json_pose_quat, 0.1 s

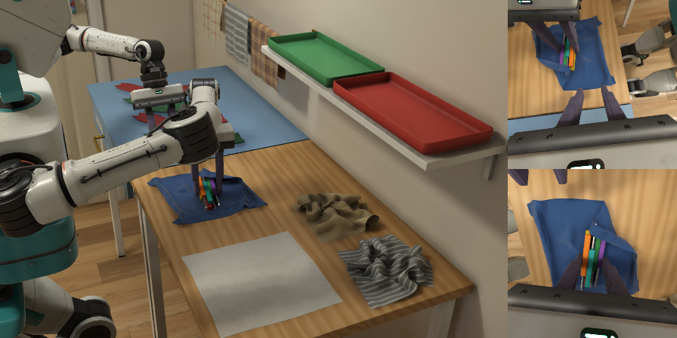R 466 20 802, 0 1 -100, 98 -18 0, 44. L 407 163 850, 0 -44 -90, -100 0 0, 40. Base. Camera 96 -1138 1554, 34 80 -50, 92 -39 0
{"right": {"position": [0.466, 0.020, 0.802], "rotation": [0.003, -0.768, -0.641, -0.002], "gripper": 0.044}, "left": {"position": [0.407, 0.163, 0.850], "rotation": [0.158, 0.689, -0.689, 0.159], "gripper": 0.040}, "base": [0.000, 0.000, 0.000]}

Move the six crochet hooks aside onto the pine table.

{"right": {"position": [0.465, 0.011, 0.802], "rotation": [0.003, -0.768, -0.640, -0.002], "gripper": 0.038}, "left": {"position": [0.406, 0.162, 0.850]}}
